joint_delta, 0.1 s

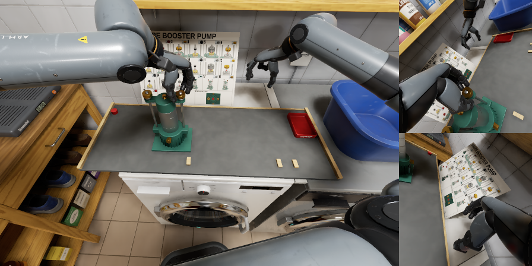R joints 42 79 -33 97 94 -61 -12, 623 -355 166, 0 -1 -100, 81 58 -1, 67, tips 16 5 124, 27 88 125, 6 89 125, -13 41 67. L joints 97 59 -80 121 82 -53 42, 515 -41 239, -2 0 -100, -67 74 1, 33, tips 17 -22 124, 26 -72 125, 6 -72 125, -13 -40 66. Torso joints 648. Base. Head -12 52. Camera 124 -15 546, 61 -13 -78, -21 -98 0

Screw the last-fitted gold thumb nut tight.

R500500500499500500499501t500499500i500500500m500500500r500500500 L532461469525372373834500t500500500i500500501m500500500r500500499 B500500500
